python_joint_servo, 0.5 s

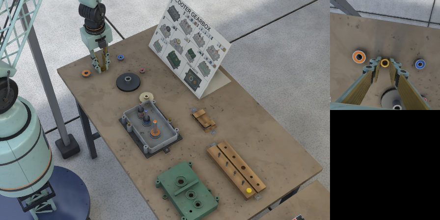R joints -22 43 134 -4 3 116, 534 202 26, 0 0 -100, 100 0 0, 25. Torso joints 155. Camera 6 -1146 1547, 33 50 -80, 84 -55 0
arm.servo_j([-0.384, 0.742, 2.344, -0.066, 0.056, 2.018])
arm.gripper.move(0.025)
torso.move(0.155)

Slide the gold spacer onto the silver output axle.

arm.servo_j([-0.351, 0.661, 2.358, -0.026, 0.123, 1.947])
arm.gripper.move(0.000)
